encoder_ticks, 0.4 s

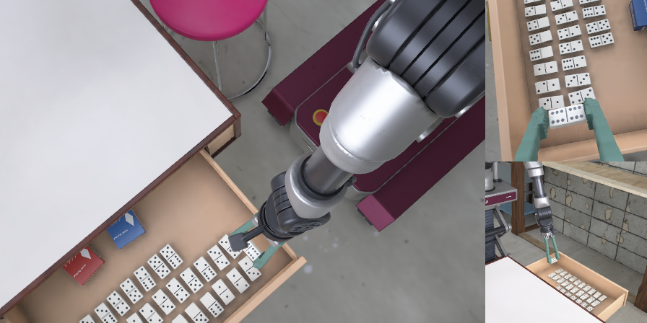R joints -5 64 1 98 37 -4 148, 648 52 709, 35 1 -94, 0 -100 -1, 46. Torso joints 211. Camera 667 59 1674, -12 -14 -98, -76 65 0
1992,2774,2056,3158,2466,2007,3731,46,211

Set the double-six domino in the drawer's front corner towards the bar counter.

1944,2819,2020,3120,2496,2039,3744,37,211
